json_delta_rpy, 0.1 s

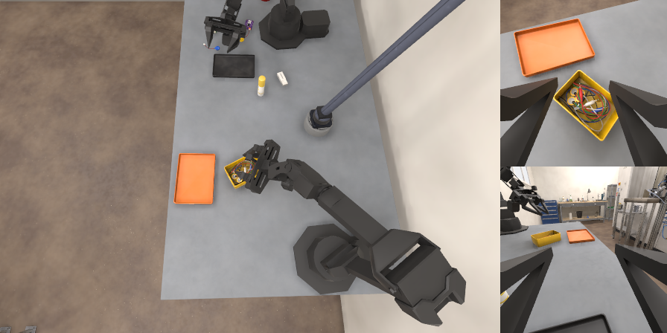R 340 -262 144, 34 94 -6, 94 -34 4, 66. L 299 174 136, 57 -35 -74, -50 -87 3, 54. Camera 316 414 847, -5 -31 -95, -99 11 2

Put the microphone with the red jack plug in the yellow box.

{"left": {"position": {"x": -6.3, "y": 5.2, "z": 20.9}, "rotation": {"roll": -1.1, "pitch": -2.0, "yaw": -2.0}, "grip": 0.99}}
